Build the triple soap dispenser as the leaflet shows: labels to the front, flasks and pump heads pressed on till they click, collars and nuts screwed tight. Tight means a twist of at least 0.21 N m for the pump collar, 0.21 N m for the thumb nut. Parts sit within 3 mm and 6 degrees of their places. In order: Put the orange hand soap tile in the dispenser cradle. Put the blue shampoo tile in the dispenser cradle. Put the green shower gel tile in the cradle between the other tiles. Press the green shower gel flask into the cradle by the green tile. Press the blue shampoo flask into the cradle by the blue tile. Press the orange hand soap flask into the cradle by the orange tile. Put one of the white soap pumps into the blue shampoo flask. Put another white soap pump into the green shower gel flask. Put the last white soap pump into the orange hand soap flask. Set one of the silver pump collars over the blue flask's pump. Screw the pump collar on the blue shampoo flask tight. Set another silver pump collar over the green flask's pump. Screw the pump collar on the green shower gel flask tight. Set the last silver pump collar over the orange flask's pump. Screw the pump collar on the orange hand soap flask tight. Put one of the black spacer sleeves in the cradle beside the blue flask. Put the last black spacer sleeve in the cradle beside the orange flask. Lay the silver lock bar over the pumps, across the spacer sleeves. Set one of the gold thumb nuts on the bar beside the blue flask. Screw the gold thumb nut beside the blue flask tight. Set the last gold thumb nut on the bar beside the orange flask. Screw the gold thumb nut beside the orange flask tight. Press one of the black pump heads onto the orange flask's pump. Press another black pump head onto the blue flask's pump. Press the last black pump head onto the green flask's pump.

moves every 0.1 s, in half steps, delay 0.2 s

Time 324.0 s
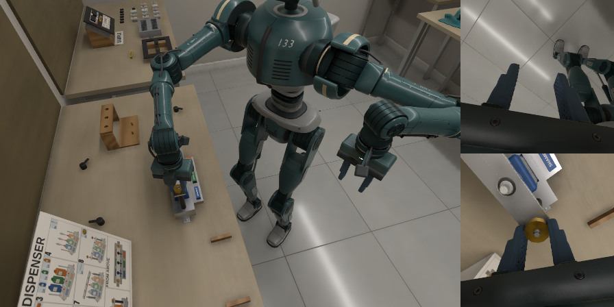C548 R455680372500600500599500484027e447619446 L576647353500600500429500570045e643614377

R500500500499596502500e499500502
R500500500499610502500
R500500500499614502500
R500500500500614500500e501502498
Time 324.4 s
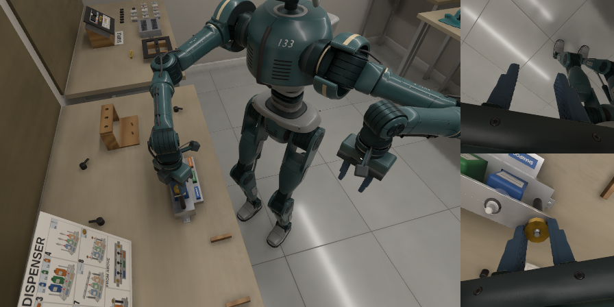C548 R455681372500600500568499427027e446619446 L576647353500600500429500570045e643614377

R500500500500614500500
R501500498500614500500
R501502498499616502500
R501502498501614503500e503502499
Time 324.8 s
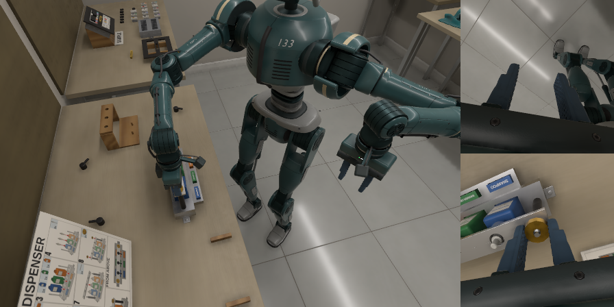C548 R455681373501600500490500400027e447620447 L576647353500600500429500570045e643614377

R501502498500616500500
R501502498500614500500
R502502497500614500500
R502502497499614502500e503502499
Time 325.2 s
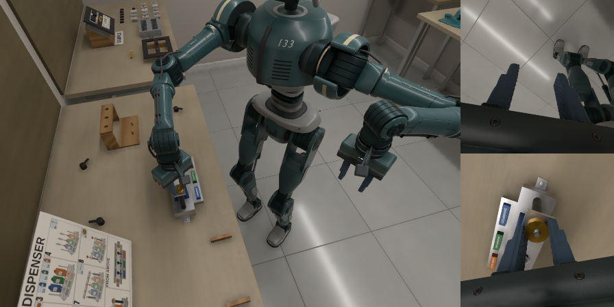C548 R455681373500600500419500441027e447622447 L576647353500600500429500570045e643614377

R500502496499616502500
R500502496499616502500
R500502496499614502500
R500502496499616502500e502506501
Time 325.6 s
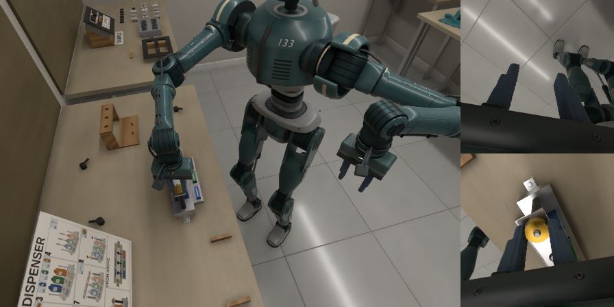C548 R455681373501600500402501521027e447623447 L576647353500600500429500570045e643614377

R499502497499616502500
R497502496498616503500
R497502496499616502500
R499502497499612502500e502504501
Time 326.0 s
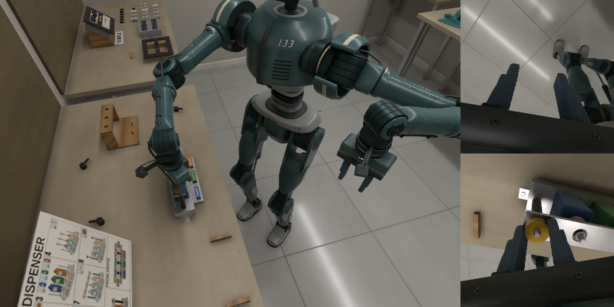C548 R455681373500600500451500587028e448625447 L576647353500600500429500570045e643614377

R503502499500604500500
R503500499500590500500
R501500498500576500500
R501500498499564502500
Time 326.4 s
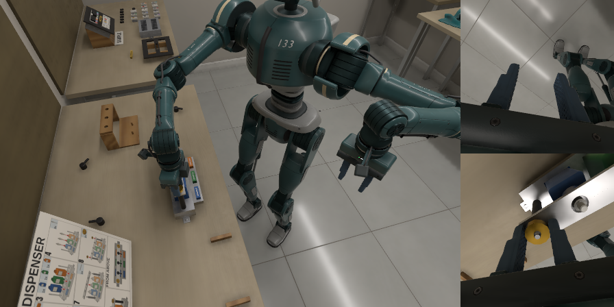C548 R455681373501600500523500597028e448626447 L576647353500600500429500570045e643614377

R501500498499554502500
R499500497500538500500
R498500499500520500492
hold
